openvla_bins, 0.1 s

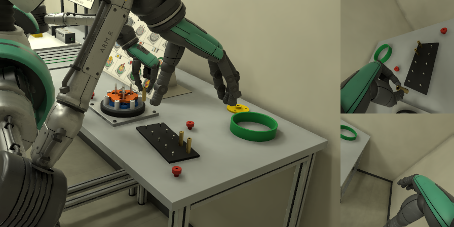R 34 -28 686, -7 91 41, 94 -8 32, 96, tips 15 -12 123, 21 106 124, 4 106 125, -13 107 122, -28 104 102. L -79 -80 1339, -6 91 42, -97 -15 19, 2, tips 15 -34 124, 16 -57 125, 7 -45 63, -10 -42 56, -22 -42 51. Base. Camera 1469, 7 -91 -41

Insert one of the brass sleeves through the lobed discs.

128 128 128 128 128 128 255 128 128 128 128 128 128 128 128 128 128 128 128 128 128 128 116 116 136 127 129 129 1 128 128 128 128 128 128 128 128 128 128 128 128 128 128 128 128 128 128
